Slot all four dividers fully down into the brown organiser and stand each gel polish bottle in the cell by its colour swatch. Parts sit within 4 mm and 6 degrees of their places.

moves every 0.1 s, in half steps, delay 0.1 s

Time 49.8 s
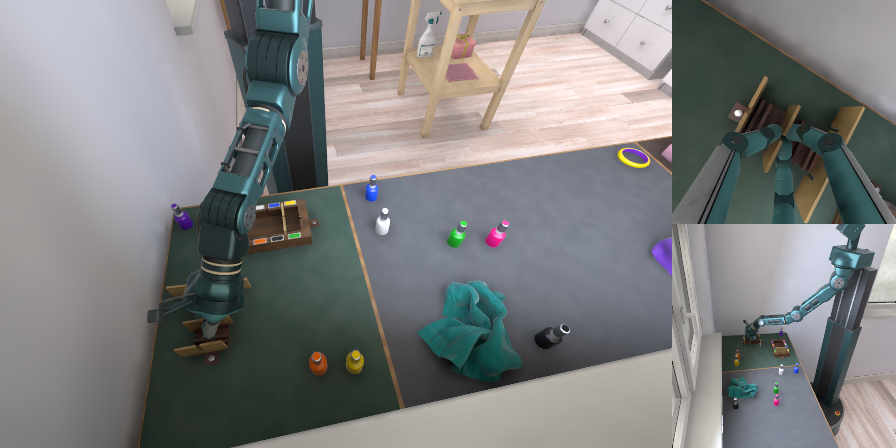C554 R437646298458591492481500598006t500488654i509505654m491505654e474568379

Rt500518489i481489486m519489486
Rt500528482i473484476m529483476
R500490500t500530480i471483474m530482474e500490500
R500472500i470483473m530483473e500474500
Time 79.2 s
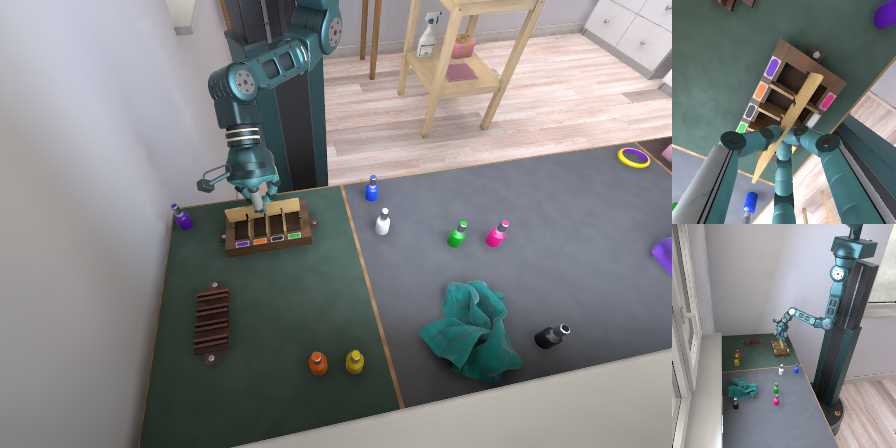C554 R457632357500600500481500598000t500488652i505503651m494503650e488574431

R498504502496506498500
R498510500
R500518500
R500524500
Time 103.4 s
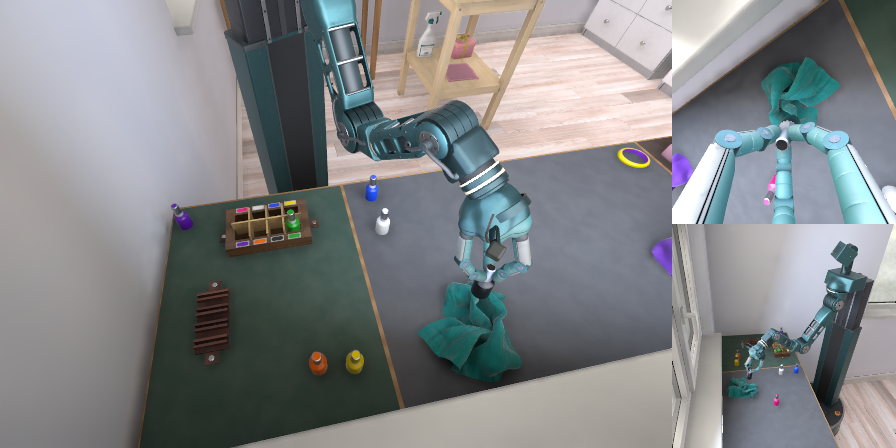C554 R558617309521592467437538567011t500487651i512507651m488507651e510607389

R394498546504508502500
R394498548504508502500
R392500548504506502500
R394498548504506504500
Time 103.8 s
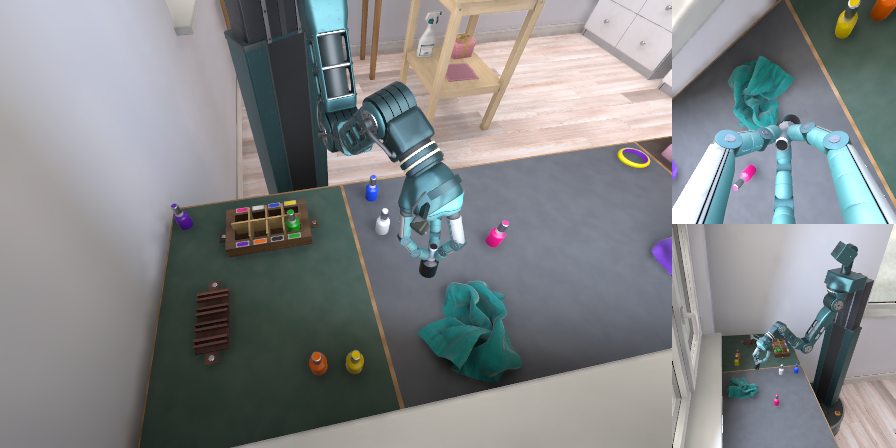C554 R537617319518593469440536571011t500487651i512507651m488507651e500613396

R394500548506508504500
R394498548506508502500
R394498546504508502500
R392498546504506502500t500522487i469484476m531483475
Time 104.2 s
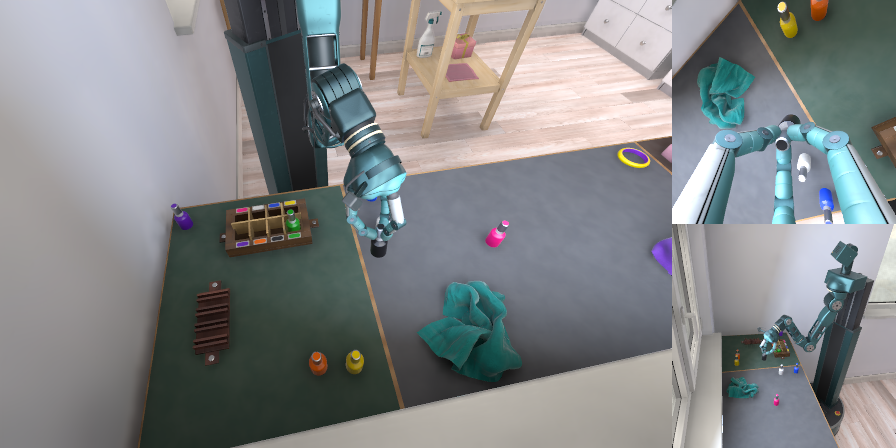C554 R515617329515594470443533575011t500487651i512507651m488507651e491617403

R394500546504506502500i469484476m531483475
R392500546504508502500i469484476m531483475
R394498546504508504500i469484476m532483475
R394498548506508504500i469484476m532483475
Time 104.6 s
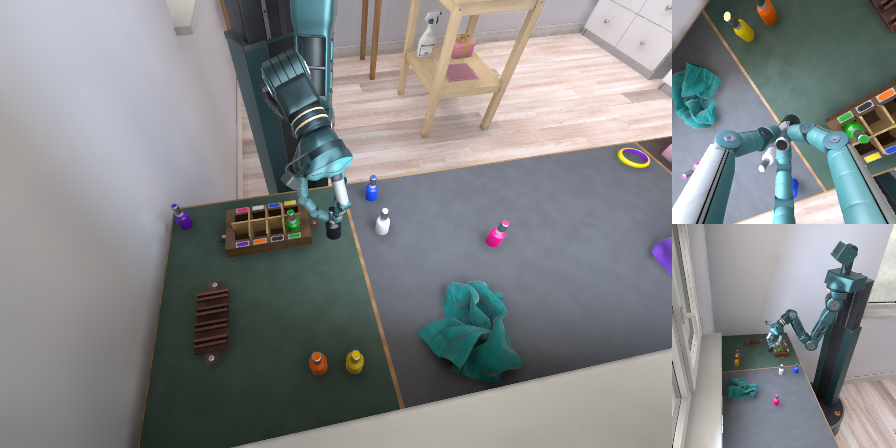C554 R493616339513595471447531579011t500487651i512507651m488507651e484619409

R398498546506506502500i469484476m532483475
R404500543504506502500i469484476m532483475
R419502533502506502500i469484476m532483475
R437510526504504502500i469484476m532483475
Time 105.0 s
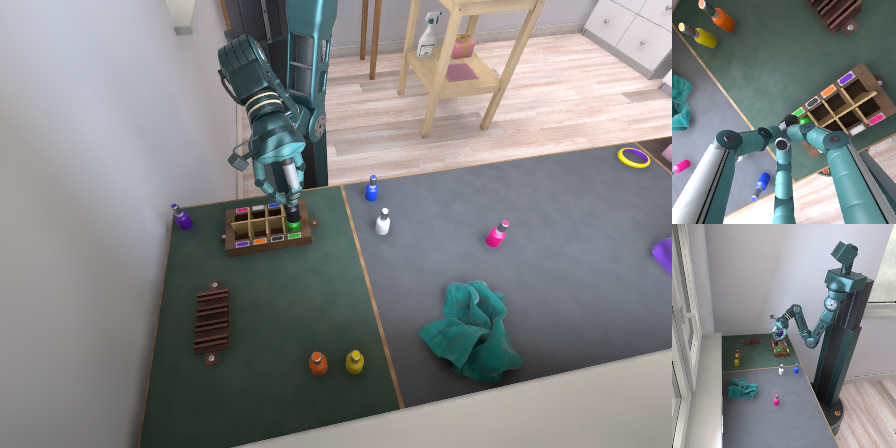C554 R473616348510596473450528582011t500487651i512507651m488507651e477619412

R459522517i469484476m532483475
R478536509502502502500i469484476m532483475
R492538504i469484476m532483475
R498532502i469484475m532483474
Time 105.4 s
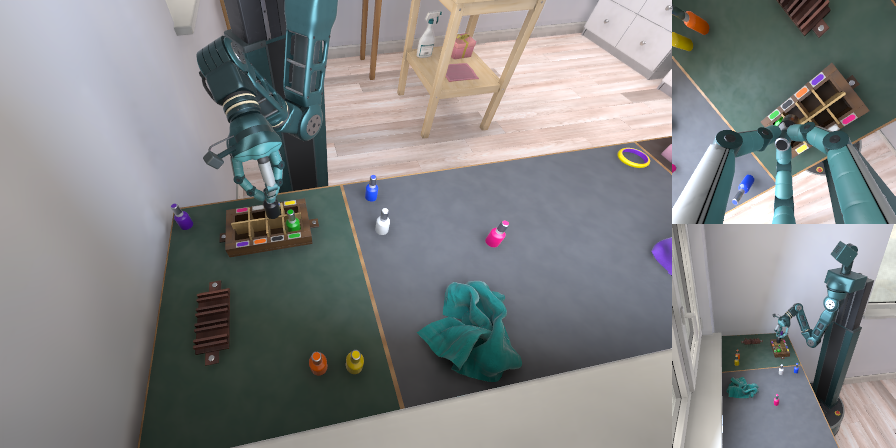C554 R463620352509596475451527583011t500487651i512507651m488507651e476619416

R500518502i469484475m532483474
R500508500i469484475m532483474
Ri469484475m532483474
Ri469484475m532483474
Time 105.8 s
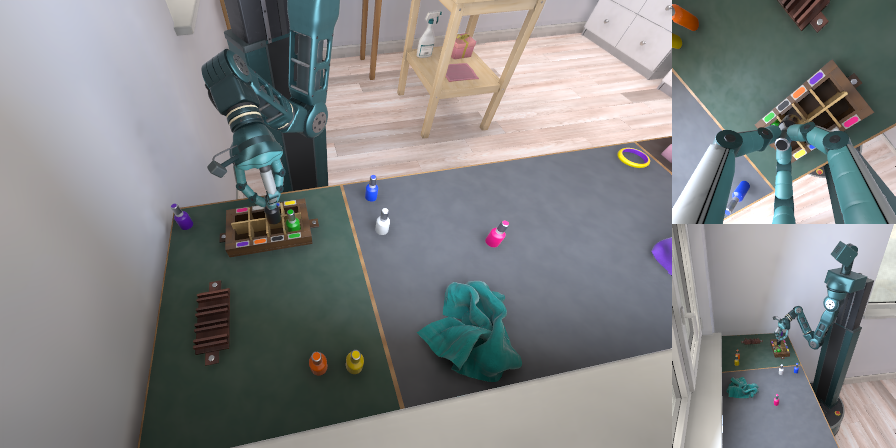C554 R463625353509596475452526584011t500487651i512507651m488507651e478620419

Ri469484475m532483474
Ri469484475m532483474
Ri469485475m532483474
Ri469485475m532483474
Ri469485475m532483474
R500500500502500498500i469485475m532483474
R500504498i469485475m532483474
R500512498502500498500i469485475m532483474
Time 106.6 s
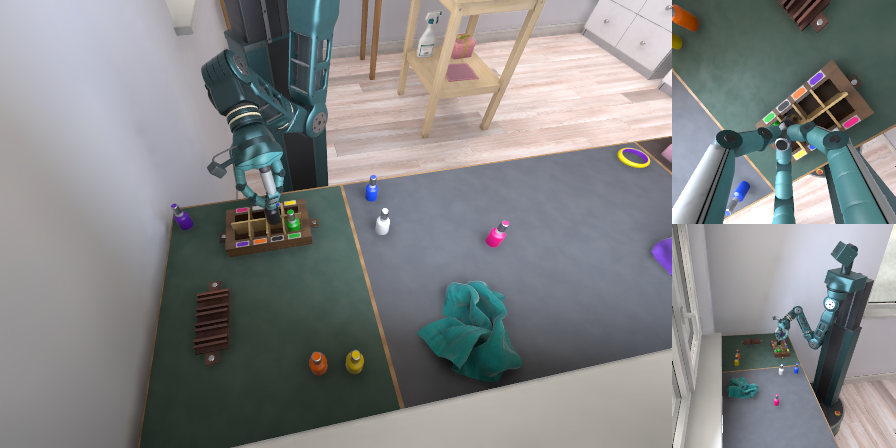C554 R463625353509596475452526584011t500487651i512507651m488507651e478620419

R500520498t500521487i469485476m532483474
R500528500i469485476m532483474
R500532500i469485475m532483474
R500534500i469485475m532484474
